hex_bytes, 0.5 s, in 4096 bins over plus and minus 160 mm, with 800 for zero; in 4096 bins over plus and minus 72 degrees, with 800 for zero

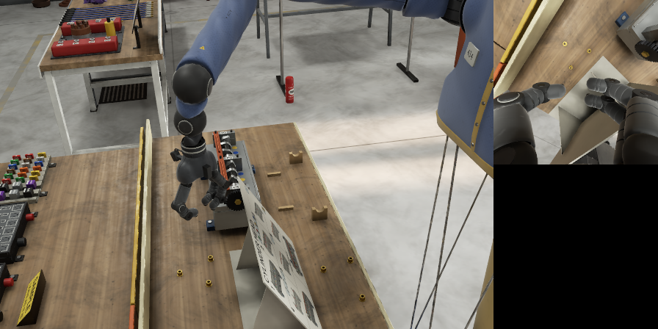R -161 839 1144, 1 100 1, 70 -1 71, 32, tips 0 -28 159, 15 26 160, -15 26 160. Base. Camera 1081, -3 52 85, 100 5 0

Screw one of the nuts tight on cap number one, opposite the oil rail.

7A770BD8680080D5FCCB1800800800800800800800800800800800800
